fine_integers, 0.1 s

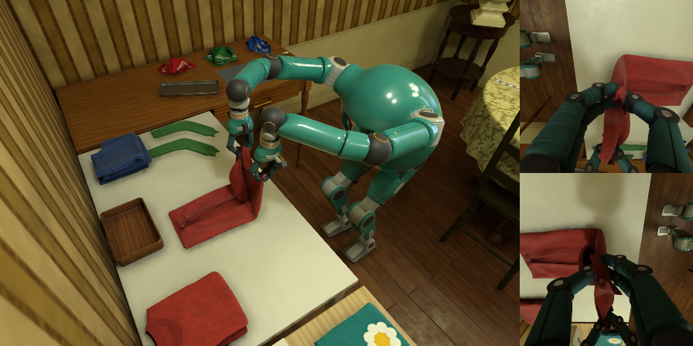R 647 -69 170, 3 9 -100, -100 0 -3, 0, tips 0 -12 145, 12 0 146, -12 1 147. L 638 69 168, 4 -9 -100, 100 -1 4, 0, tips 0 24 143, 12 8 142, -12 9 142. Base. Camera 1060 726 958, -37 -60 -71, -85 53 -1
64745,-6941,16965,-21591,21611,594,0,0,-1238,14503,1151,43,14647,-1151,53,14675,63798,6872,16798,21682,21483,-564,0,0,2441,14311,1151,837,14244,-1151,853,14239,0,0,0

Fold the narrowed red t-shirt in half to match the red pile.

63937,-6911,17065,-21601,21609,641,0,0,1664,12771,1152,-2292,13202,-1151,-2279,13221,63077,6847,16898,21676,21486,-572,0,0,345,13466,1152,2134,13368,-1152,2169,13305,600,0,0
